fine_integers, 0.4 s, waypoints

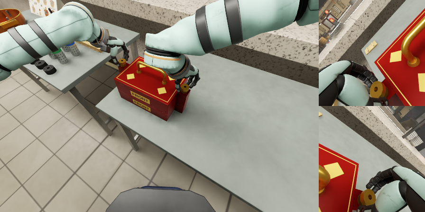R 508 -68 141, 0 0 -100, 54 -84 0, 33, tips 13 16 105, 20 62 105, 5 63 105. L 645 183 141, -1 1 -100, -88 47 1, 32, tips 17 -17 104, 20 -62 105, 6 -62 106. Base. Camera 202 5 473, 56 3 -83, 4 -100 -1
50809,-6759,14084,30129,8766,-56,3328,1262,1635,10464,2028,6191,10519,483,6255,10528,64541,18299,14107,16118,-26941,-121,3203,1660,-1706,10437,2047,-6186,10525,600,-6153,10552,0,0,0

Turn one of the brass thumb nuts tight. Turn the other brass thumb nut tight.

50628,-6740,14129,23149,21253,-121,3247,1269,1662,10466,2024,6154,10514,483,6155,10528,64454,18080,14098,26492,-16787,37,3272,1349,-1703,10437,2052,-6167,10530,597,-6183,10550,-15,10,5
